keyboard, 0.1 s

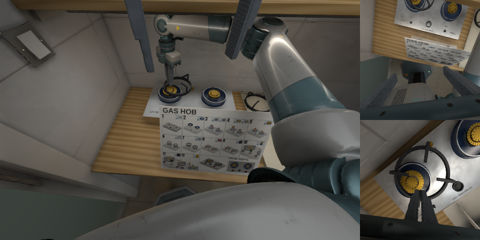R -53 400 551, 0 100 -1, 63 -1 -78, 8. L 21 90 195, 1 100 0, 96 -1 27, 128. Base. Camera 585, 0 80 60, 100 0 0

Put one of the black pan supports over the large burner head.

R> a6 f7 x8
